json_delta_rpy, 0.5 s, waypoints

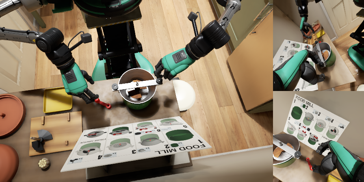R 456 -149 170, -3 27 -96, 100 0 -3, 44, tips 15 18 124, 24 76 125, 7 77 125, -10 40 66, -21 40 59. L 456 140 179, 1 -1 -100, -5 100 -1, 44, tips 15 -17 124, 23 -76 125, 6 -76 125, -10 -40 67, -22 -39 59. Base. Camera 736 -51 800, -35 9 -93, 24 97 0

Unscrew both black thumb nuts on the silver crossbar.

{"right": {"position": {"x": -3.9, "y": 47.3, "z": 0.0}, "rotation": {"roll": -8.9, "pitch": 0.4, "yaw": -27.3}, "thumb": {"thumb_x": 0.0, "thumb_y": 0.0, "thumb_z": 0.2}, "index": {"index_x": 0.0, "index_y": 0.1, "index_z": 0.0}, "middle": {"middle_x": 0.0, "middle_y": 0.1, "middle_z": 0.3}, "ring": {"ring_x": -0.1, "ring_y": 1.5, "ring_z": -1.6}, "little": {"little_x": 0.3, "little_y": 0.0, "little_z": 0.0}}, "left": {"position": {"x": 6.4, "y": -16.0, "z": -8.0}, "rotation": {"roll": 1.3, "pitch": -0.2, "yaw": -36.6}, "thumb": {"thumb_x": 0.0, "thumb_y": 0.3, "thumb_z": 0.4}, "index": {"index_x": 0.5, "index_y": -0.4, "index_z": 0.5}, "middle": {"middle_x": 0.0, "middle_y": -0.6, "middle_z": 0.1}, "ring": {"ring_x": 0.0, "ring_y": -0.4, "ring_z": -0.3}, "little": {"little_x": 0.4, "little_y": -0.4, "little_z": 0.4}}, "base": {"forward": 0.1, "left": -0.3, "turn_left": 0.0}}
